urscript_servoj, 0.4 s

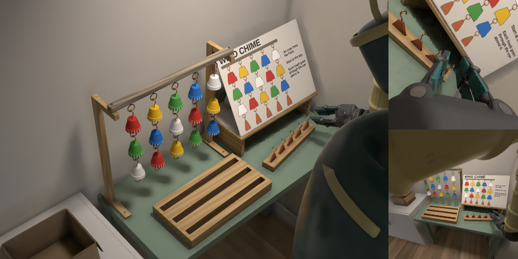R joints 108 37 -15 98 -60 65 -26, 711 -564 132, 87 27 -42, 47 -73 50, 26. Torso joints 825. Camera -308 685 1403, 63 -42 -66, -55 -83 1
servoj([1.8802, 0.6516, -0.2661, 1.7167, -1.0457, 1.1423, -0.4542])
rq_move(196)
set_torso([0.825])

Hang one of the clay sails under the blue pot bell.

servoj([1.8941, 0.7091, -0.2353, 1.7018, -1.0921, 1.0908, -0.1767])
